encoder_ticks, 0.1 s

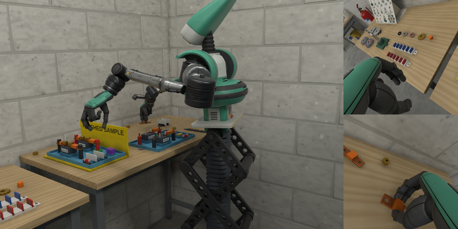R joints 69 54 -86 108 -145 88 -78, 502 -252 66, 1 -1 -100, 73 -68 2, 18, tips 15 30 124, 24 63 125, 6 63 125, -10 43 56, -22 42 51. L joints 108 120 -96 134 58 -81 59, 312 499 223, 0 0 -100, -71 -71 0, 36, tips 15 -21 125, 23 -72 126, 7 -72 126, -10 -40 66, -22 -39 59. Torso joints 325. Base. Camera -405 1478 502, 38 -90 -20, -92 -38 -3
2839,2658,1075,3277,394,3046,1166,18,15,30,124,24,63,125,6,63,125,-10,43,56,-22,42,51,3277,3416,950,3576,2704,1129,2721,36,15,-21,125,23,-72,126,7,-72,126,-10,-40,66,-22,-39,59,325,0,0,2048

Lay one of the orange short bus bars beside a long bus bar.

2849,2627,1073,3343,396,3097,1174,3,17,48,118,23,53,122,6,55,122,-10,43,56,-21,42,51,3277,3416,950,3576,2704,1129,2721,36,15,-21,125,23,-72,126,7,-73,126,-10,-40,65,-22,-39,60,325,0,0,2048
